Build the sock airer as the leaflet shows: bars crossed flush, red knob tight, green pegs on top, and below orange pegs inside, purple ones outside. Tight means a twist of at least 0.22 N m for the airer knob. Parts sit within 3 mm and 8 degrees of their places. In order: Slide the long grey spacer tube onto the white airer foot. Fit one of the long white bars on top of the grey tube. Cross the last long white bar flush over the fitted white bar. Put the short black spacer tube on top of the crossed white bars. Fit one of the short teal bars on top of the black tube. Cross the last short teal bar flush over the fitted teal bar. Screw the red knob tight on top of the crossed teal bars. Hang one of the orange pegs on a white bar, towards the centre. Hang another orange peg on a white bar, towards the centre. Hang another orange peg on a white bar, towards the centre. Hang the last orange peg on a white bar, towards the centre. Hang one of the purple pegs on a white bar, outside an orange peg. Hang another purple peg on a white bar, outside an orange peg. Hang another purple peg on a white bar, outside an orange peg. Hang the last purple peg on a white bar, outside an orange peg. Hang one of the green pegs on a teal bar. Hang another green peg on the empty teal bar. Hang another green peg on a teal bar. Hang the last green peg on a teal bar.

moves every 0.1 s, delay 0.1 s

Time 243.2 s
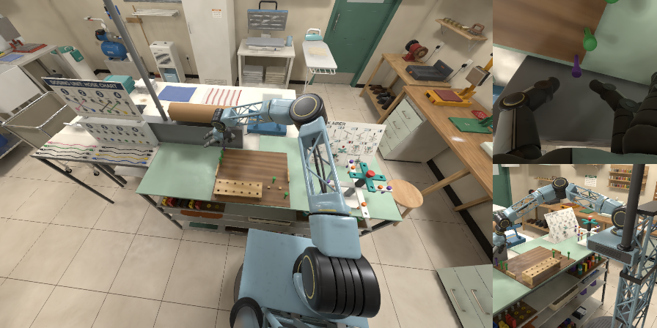C554 R461709452493594532401499483052t500461676i530624657m500537678r470624657e557597376

hold
hold
R500508499t500501500m500498500
R499517499t500505500m500495500
R499521499501501501500t500508500m500492500
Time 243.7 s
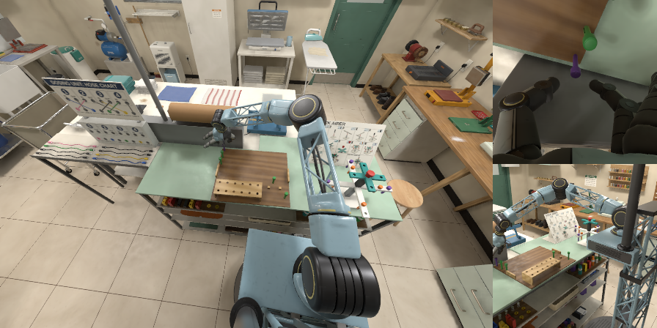C554 R461712452493594533401499483050t500462676i530624657m500535678r470624657e556599377

R499517499t500511500m500490500
R500509499501500500500t500511500m500489500
R500503499500499500500t500511500m500488500
Rm500498500
R500499500500500500500t500503499i500499501m500495498r500499501
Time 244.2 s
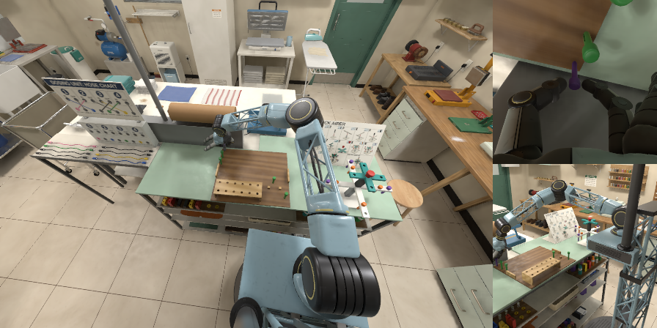C554 R460717452492594534401498483021t500476676i530624657m500521678r470624657e556601377

Rt500500501i500501500m500499500r500501500
Rt500503500m500496500
hold
Rt500501500m500499500
Rt500503499i500499501m500494498r500498502
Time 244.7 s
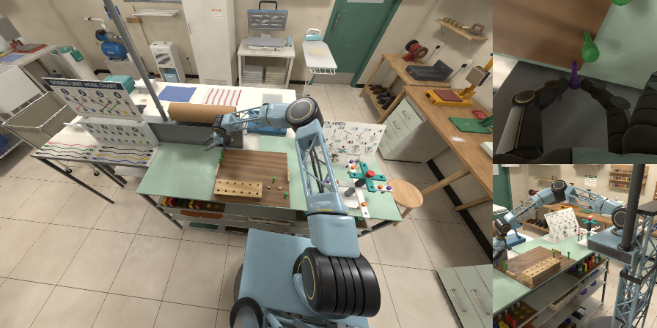C554 R460717452493594534401498483018t500478676i530623658m500519678r470625657e555601377

Rt500507497i500496503m500487495r500494505
Rt500510497i500492507m500484494r500492507
Rt500509496i500492507m500486494r500492506
Rt500510497i500492506m500486495r500492506
Ri500492506r500492506
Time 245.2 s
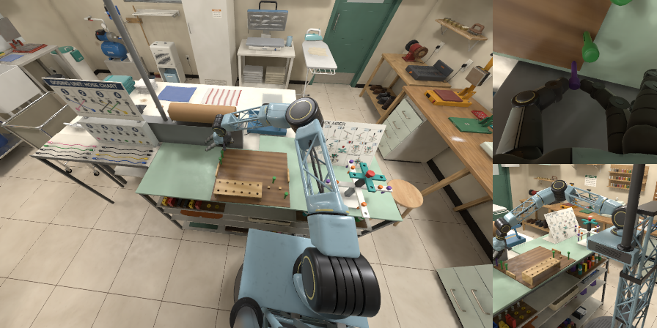C554 R460717452493594534401498483014t500479675i530614666m500517677r470615665e555601377

Rr500492505
R501498499i500499501m500485494r500492505
R503489498r500492505e507496499
R507480495i500499500r500492505
R523478485
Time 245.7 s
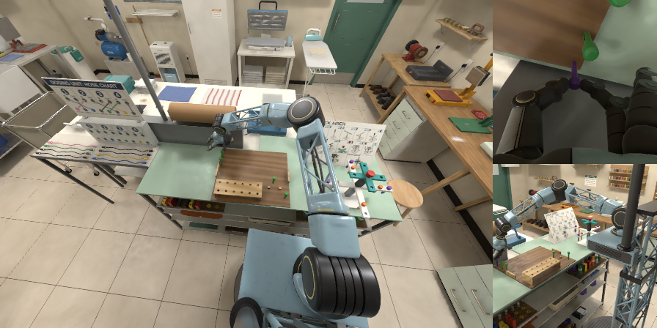C554 R461713451492594534401498483014t500479675i530608670m500517677r470604672e558598376

R539482473500499500500i500499501e540468490
R551485465i500495503e550466486
R556486462e552466482
R556486461i500498501e551466478
R556485460i500498501e549467475
